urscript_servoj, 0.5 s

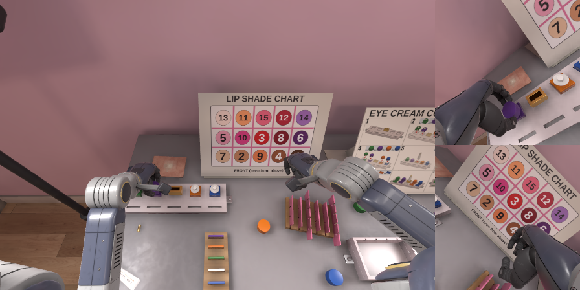R joints 86 60 -109 122 35 -60 34, 403 -228 97, 0 1 -100, 98 20 0, 9, tips 17 30 106, 18 64 108, 7 43 74, -10 40 66, -21 39 60. L joints -9 -10 12 123 3 -76 -1, 392 206 65, 0 0 -100, -100 0 0, 30, tips 15 -25 124, 24 -70 125, 6 -70 125, -10 -43 56, -22 -42 51. Torso joints 609. Base. Head 0 53. Camera 106 -1 662, 61 0 -80, 0 -100 0
servoj([1.5088, 1.0461, -1.9063, 2.1359, 0.6180, -1.0390, 0.5962]) # right
rq_move(232) # right
set_thumb([0.017, 0.030, 0.106]) # right
set_index([0.018, 0.064, 0.108]) # right
set_middle([0.007, 0.043, 0.074]) # right
set_ring([-0.010, 0.040, 0.066]) # right
set_little([-0.021, 0.039, 0.060]) # right
servoj([-0.1629, -0.1724, 0.2025, 2.1402, 0.0554, -1.3279, -0.0226]) # left
rq_move(175) # left
set_thumb([0.015, -0.025, 0.124]) # left
set_index([0.024, -0.070, 0.125]) # left
set_middle([0.006, -0.070, 0.125]) # left
set_ring([-0.010, -0.043, 0.056]) # left
set_little([-0.022, -0.042, 0.051]) # left
set_torso([0.609])
set_base([0.000, 0.000, 0.0000])
set_head([0.0016, 0.9195])

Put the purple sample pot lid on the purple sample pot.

servoj([-0.1623, -0.1589, 0.2037, 2.1529, 0.0544, -1.3545, -0.0241]) # left
rq_move(214) # left
set_thumb([0.015, -0.040, 0.120]) # left
set_index([0.023, -0.062, 0.123]) # left
set_middle([0.006, -0.063, 0.122]) # left
set_base([0.000, 0.000, -0.0004])
